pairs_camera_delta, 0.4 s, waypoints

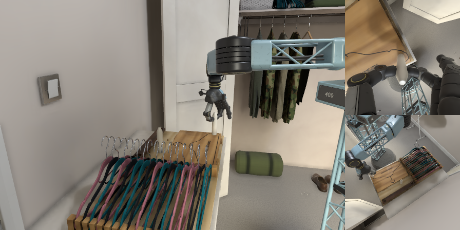R 231 25 1342, 6 95 32, 72 -26 64, 20, tips 0 -25 157, 30 95 176, 0 19 159, -30 95 176. Base. Camera 541, -1 -96 -30

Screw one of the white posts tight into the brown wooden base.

position x=+3 y=+1 z=-1 rotation rx=+0.4 ry=+36.3 rz=+11.3 grip=-15 thumb thumb_x=+0 thumb_y=+12 thumb_z=-5 index index_x=+0 index_y=+0 index_z=+0 middle middle_x=+0 middle_y=-16 middle_z=-8 ring ring_x=+0 ring_y=+0 ring_z=+0 | base forward=+0 left=+0 turn_left=+0.0
